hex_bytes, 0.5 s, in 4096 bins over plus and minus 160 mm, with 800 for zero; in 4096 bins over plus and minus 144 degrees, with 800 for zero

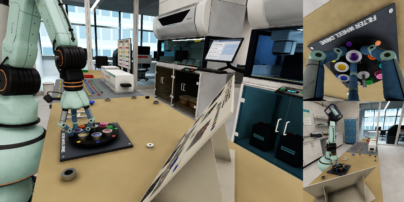R -255 282 581, 0 100 0, 49 0 87, 34, tips 0 -24 145, 23 12 146, -22 12 146. Base. Camera 328, 1 27 96, 100 -4 0

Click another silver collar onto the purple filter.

84C87E62C800800800ACD8007AC80E83F8207FE7AA82C80F800800800
